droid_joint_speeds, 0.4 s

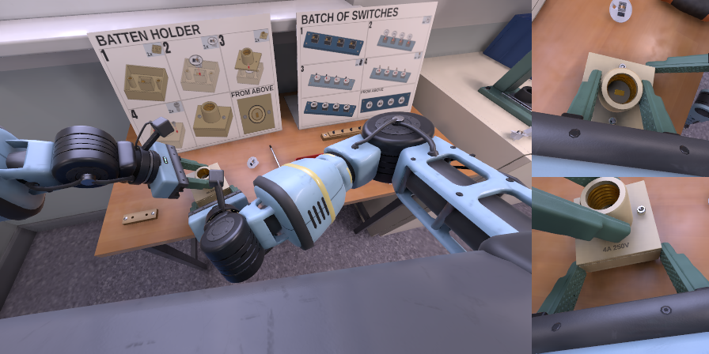R joints 112 5 -103 122 -159 93 98, 435 91 25, 72 29 -63, 37 -93 -1, 86. L joints 129 55 -105 126 -100 37 5, 480 106 59, 25 -62 -75, -93 -37 -1, 43. Torso joints 269. Camera 224 -9 426, 54 -7 -84, -13 -99 0

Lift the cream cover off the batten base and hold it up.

[0.00, 0.00, 0.00, 0.00, 0.00, 0.00, 0.00, 0.30, 0.04, 0.01, 0.04, 0.01, 0.07, 0.05, -0.02, 0.70, 0.000]
